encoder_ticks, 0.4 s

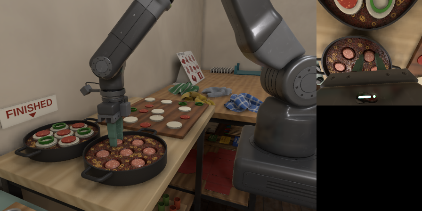R joints -26 44 95 0 41 13, 501 144 43, 0 0 -100, 22 -98 0, 34. Torso joints 508. Base. Camera 140 616 320, 41 -87 -29, -91 -42 -1
1751,2547,3133,2052,2513,2201,34,508,0,0,2048

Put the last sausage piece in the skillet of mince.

1751,2547,3134,2051,2511,2201,42,508,0,0,2048
